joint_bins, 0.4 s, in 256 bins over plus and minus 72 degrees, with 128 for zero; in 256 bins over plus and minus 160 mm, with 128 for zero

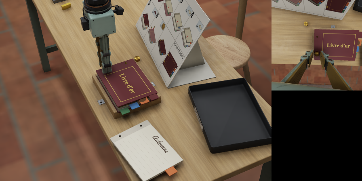R joints 29 55 72 0 53 -22, 873 -464 90, 0 0 -100, 11 99 0, 32. Torso joints 167. Camera 1245 753 1130, -27 -68 -68, -91 41 -5

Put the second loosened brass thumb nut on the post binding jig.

128 128 128 128 128 133 14 128
